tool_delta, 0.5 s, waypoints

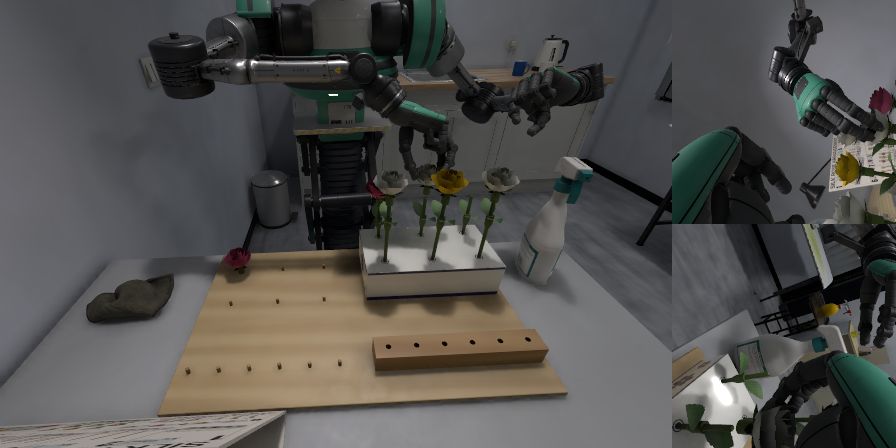R 176 248 572, 17 89 -42, 96 -6 26, 42, tips 15 18 124, 24 75 126, 6 75 125, -10 43 56, -22 42 51. L 338 163 573, -45 45 -77, 83 53 -17, 10, tips 15 -29 124, 15 -65 125, 6 -43 74, -10 -40 66, -22 -39 59. Base. Camera 1272, -1 54 84, 100 3 0

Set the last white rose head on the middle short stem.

R507499513500500500485t503532491i498482496m500485495r500500500l500500500 L500500500500500500499t500500500i500500500m500500500r500500500l501500499 B500500500
